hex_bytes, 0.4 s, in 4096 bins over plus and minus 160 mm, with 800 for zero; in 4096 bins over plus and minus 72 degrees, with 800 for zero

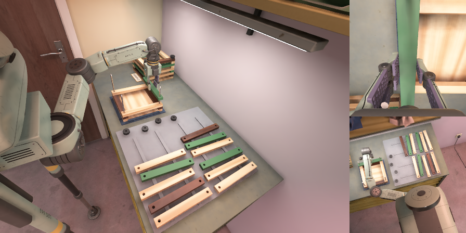R -81 560 835, -1 100 0, -87 0 -49, 29. Base. Camera 674, 7 69 72, 100 -10 0

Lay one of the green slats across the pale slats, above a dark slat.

8027FB96F800800800D5C800800800
